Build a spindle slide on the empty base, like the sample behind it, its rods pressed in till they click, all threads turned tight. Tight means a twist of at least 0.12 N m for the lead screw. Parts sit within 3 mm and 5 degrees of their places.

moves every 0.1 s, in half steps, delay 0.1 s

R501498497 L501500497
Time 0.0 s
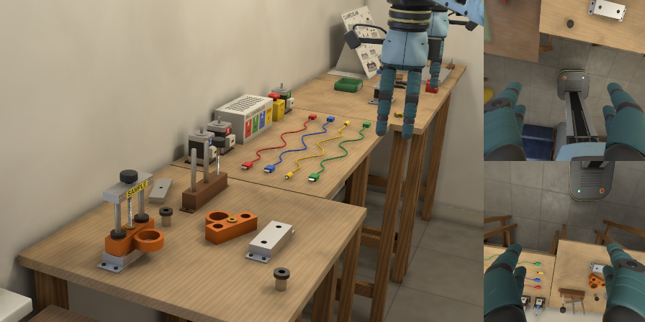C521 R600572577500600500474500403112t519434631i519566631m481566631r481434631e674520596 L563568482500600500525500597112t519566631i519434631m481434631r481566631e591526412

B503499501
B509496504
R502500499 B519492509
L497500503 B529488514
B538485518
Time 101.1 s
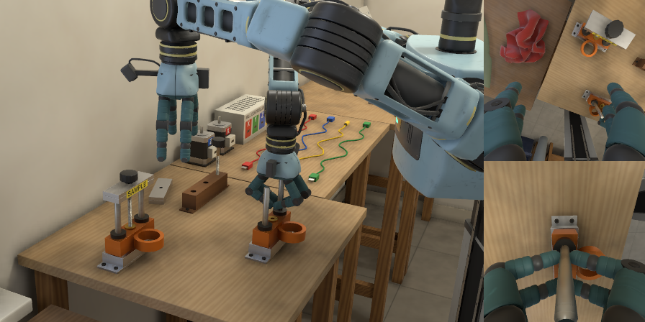C521 R524639545500600499591500458008t519489609i519512609m481507606r481493606e534551614 L478587498500600500502500600112t519566631i519434631m481434631r481566631e533536445

hold
hold
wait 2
Rt500502499i500497498
R502494500t500499500i500500499m500500499r500500499
R502488500t500498500i500502500m500502500r500498500
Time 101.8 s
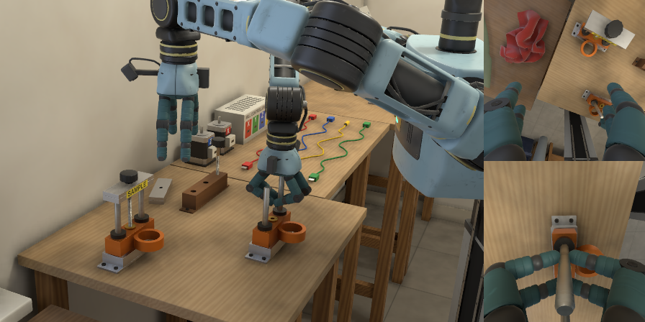C521 R524637545500600498591500458008t519488610i519512610m481507606r481493606e534550614 L478587499500600500502500600112t519566631i519434631m481434631r481566631e533535445

R502478500t500496499i500504499m500505500r500495500
R502460500t500490499i500510499m500512501r500489501
R502442500t500492499i500508499m500511502r500489502
R502426500t500495500i500505500m500509502
R502422500i500501500r500495502
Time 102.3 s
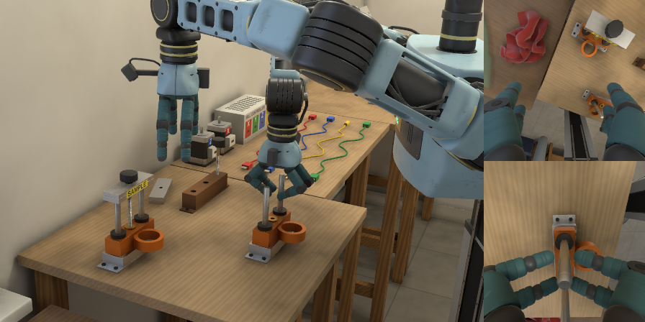C521 R524631545500600499591500457026t519479609i519521609m481517607r481483607e536547616 L478587498500600500502500600112t519566631i519434631m481434631r481566631e533536445

R502434500m500503501
R502452500
R502472500
hold
hold
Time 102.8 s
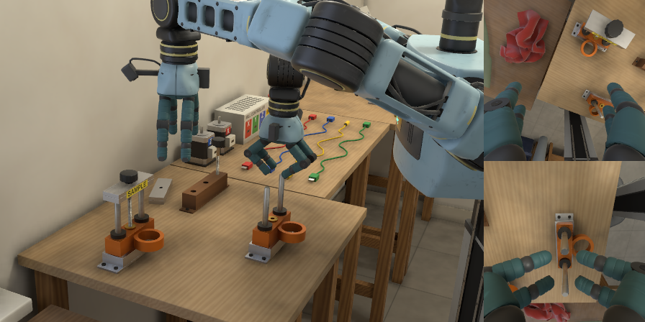C521 R524620545500600499591500458027t519478609i519521609m481521609r481479609e538543617 L478587498500600500502500600112t519566631i519434631m481434631r481566631e533536445

hold
hold
hold
hold
R502502500
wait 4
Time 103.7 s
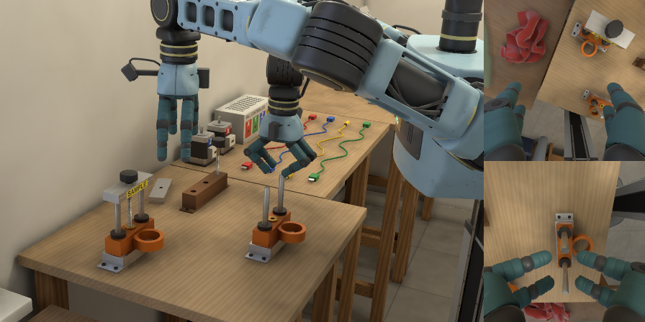C521 R524620545500600499591500458027t519478609i519521609m481521609r481479609e538544617 L478587498500600500502500600112t519566631i519434631m481434631r481566631e533536445

Rt500499502i500502502m500502503r500498502
Rt500490513i500511513m500511514r500488513
Rt500475520i500528521m500528521r500472521
Rt500462518i500538519m500538519r500462519
Rt500467509i500533510m500533510r500467510
Ri500522502m500522502r500478502
Rt500492500m500510500r500489500
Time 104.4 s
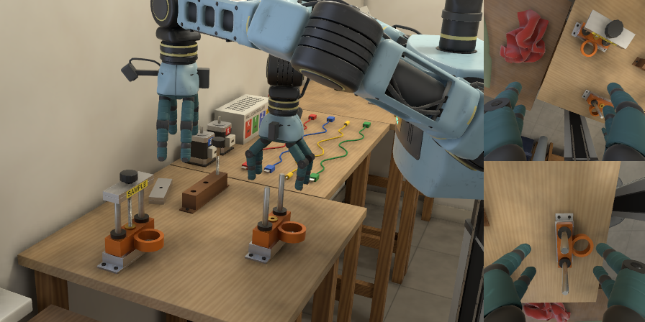C521 R524620545500600499591500458105t519438631i519559632m481559631r481441631e538544617 L478587498500600500502500600112t519566631i519434631m481434631r481566631e533536445

hold
hold
R502488502500498500500t500512500i500487500m500488500r500513500
R496472504500496500500i500487500m500488500r500512500
R481452517500492500500t500510500i500488500m500489500r500511500
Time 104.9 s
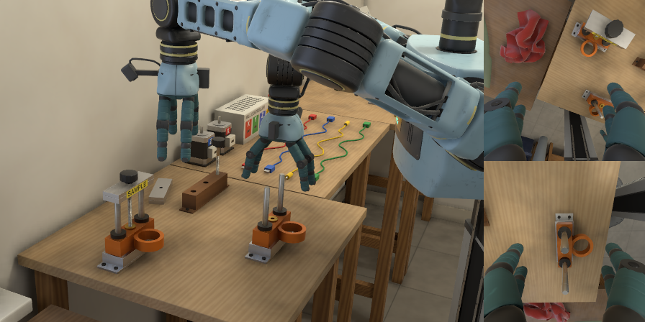C521 R524619545500600499591500458098t519443632i519557631m481558632r481442632e539543618 L478587498500600500502500600112t519566631i519434631m481434631r481566631e533536445

R460438533500490500500t500510499i500489499m500490499r500510499
R437442552500486500500t500511500i500488500m500489500r500511500e526492532
R422456565500486500500t500511500i500488500m500489500r500511500
R426474561500488500500t500511500i500488500m500489500r500512500
R439488550502490500500t500511500i500489500m500489500r500511500
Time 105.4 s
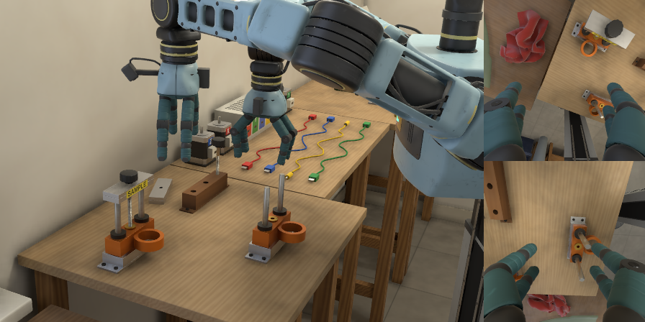C521 R512609554500600498594499466067t519458631i519541631m481543631r481457631e543542624 L478587498500600500502500600112t519566631i519434631m481434631r481566631e533535445

R458496537t500505500i500495500m500490500r500510500
R466498528502494502500t500505500i500495500m500496500r500505500
R458502537502494502500t500501500i500498500r500501500
R441506550500492502500t500505499i500492499m500494499r500506499
R422514565500490500500t500501500i500499500m500499500r500501500
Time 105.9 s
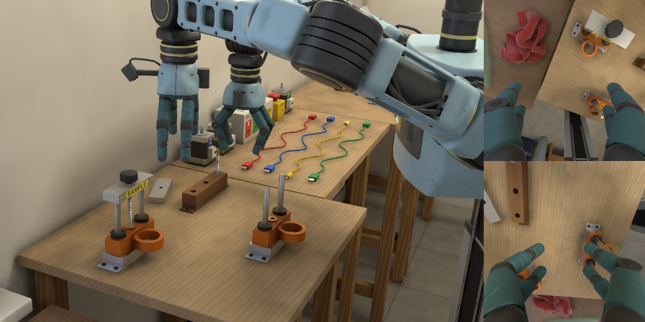C521 R503609562500600499596499471052t519466631i519533631m481535631r481466631e544545626 L478587498500600500502500600112t519566631i519434631m481434631r481566631e533535445

R407524576500488500500t500504499i500495499m500494499r500506499
R399534583502486502500t500499500i500502500m500501500r500499500
R397544585502484502500r500499500
R401552583502484502500t500499500m500502500
R403560581502484502500
